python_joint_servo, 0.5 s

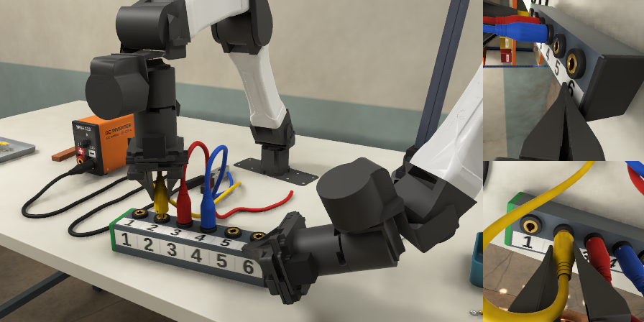R joints 13 33 68 77 90 -34, 443 -239 895, 4 1 -100, -73 69 -2, 21. L joints 31 34 113 -29 52 71, 427 -77 856, 30 -88 -36, -10 35 -93, 0. Camera 851 261 1179, -72 -60 -34, -64 77 0
right.servo_j([0.219, 0.571, 1.187, 1.347, 1.566, -0.596])
right.gripper.move(0.021)
left.servo_j([0.535, 0.588, 1.971, -0.510, 0.916, 1.246])
left.gripper.move(0.000)

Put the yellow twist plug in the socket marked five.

right.servo_j([0.217, 0.567, 1.124, 1.403, 1.566, -0.591])
right.gripper.move(0.011)
